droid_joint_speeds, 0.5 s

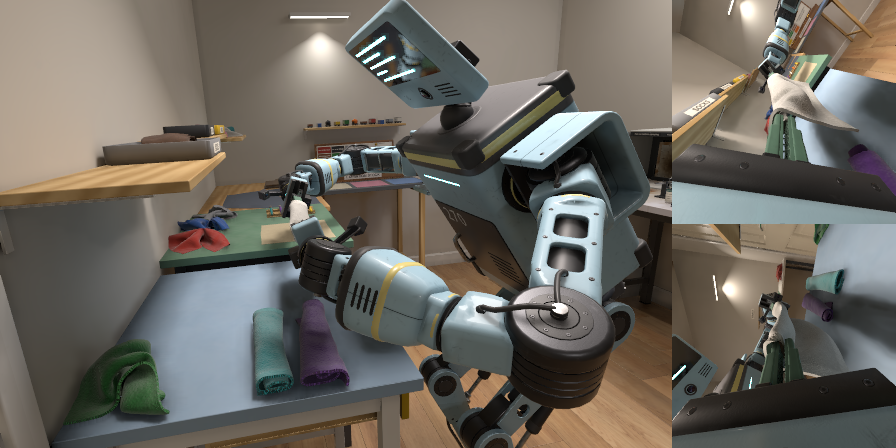R joints 119 69 -97 107 -6 51 -25, 484 -182 949, 1 99 -13, 32 -13 -94, 5. L joints 90 49 -63 109 143 -38 35, 488 47 937, -1 -100 -7, -30 7 -95, 4. Torso joints 310. Base. Camera 571 801 1162, -18 -95 -25, -98 20 -5

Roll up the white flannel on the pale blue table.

[0.04, -0.03, -0.04, 0.03, -0.01, -0.06, 0.17, 1.00, -0.09, 0.03, 0.09, 0.00, 0.00, -0.04, 0.68, 1.00, 0.000, 0.000, 0.000, 0.000]
